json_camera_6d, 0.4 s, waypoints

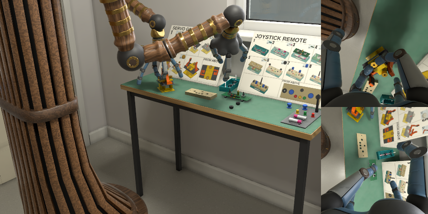R 270 -206 1635, -2 48 88, 99 -8 7, 75, tips 0 0 179, 95 1 179, 0 95 179, -94 0 179. L -2 -145 1891, 5 93 37, -40 -32 86, 14, tips 0 16 162, 116 0 177, 0 -17 162, -118 0 177. Base. Camera 629, -6 -93 -37
{"right": {"position": [0.270, -0.206, 1.635], "rotation": [-0.107, -0.873, 0.477, 0.994, -0.085, 0.067], "gripper": 0.075, "thumb": [0.000, 0.000, 0.179], "index": [0.095, 0.001, 0.179], "middle": [0.000, 0.095, 0.179], "ring": [-0.094, 0.000, 0.179]}, "left": {"position": [-0.002, -0.145, 1.891], "rotation": [-0.915, 0.186, -0.358, -0.401, -0.318, 0.859], "gripper": 0.014, "thumb": [0.000, 0.016, 0.162], "index": [0.116, 0.000, 0.177], "middle": [0.000, -0.017, 0.162], "ring": [-0.118, 0.000, 0.177]}, "base": [0.000, 0.000, 0.000]}

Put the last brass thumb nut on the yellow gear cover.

{"right": {"position": [0.270, -0.206, 1.635], "rotation": [-0.106, -0.873, 0.477, 0.994, -0.084, 0.067], "gripper": 0.075, "thumb": [0.000, 0.000, 0.179], "index": [0.095, 0.001, 0.179], "middle": [0.000, 0.094, 0.179], "ring": [-0.095, 0.000, 0.178]}, "left": {"position": [-0.002, -0.141, 1.893], "rotation": [-0.915, 0.195, -0.352, -0.400, -0.331, 0.855], "gripper": 0.000, "thumb": [0.000, 0.012, 0.159], "index": [0.116, 0.000, 0.177], "middle": [0.000, -0.011, 0.158], "ring": [-0.118, 0.000, 0.177]}, "base": [0.000, 0.000, 0.001]}
